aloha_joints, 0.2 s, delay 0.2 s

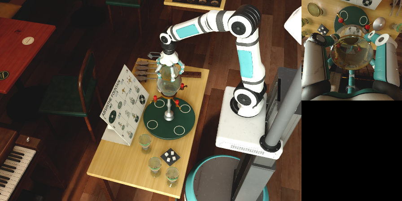R joints 20 10 118 0 52 112, 475 -153 432, 0 0 -100, -67 -74 0, 104, tips 0 -59 147, 57 -18 147, 35 48 147, -35 49 147, -57 -18 147. Torso joints 853. Base. Camera 204 952 1609, 21 -59 -78, -96 -27 -5
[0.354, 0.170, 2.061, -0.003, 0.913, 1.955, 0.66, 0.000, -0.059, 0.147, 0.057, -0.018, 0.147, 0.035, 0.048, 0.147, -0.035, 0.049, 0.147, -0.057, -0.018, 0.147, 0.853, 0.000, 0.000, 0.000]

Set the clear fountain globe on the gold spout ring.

[0.355, 0.184, 2.067, -0.003, 0.892, 1.954, 0.56, 0.000, -0.047, 0.145, 0.039, -0.012, 0.144, 0.023, 0.033, 0.144, -0.022, 0.034, 0.144, -0.039, -0.012, 0.145, 0.853, 0.000, 0.000, 0.000]
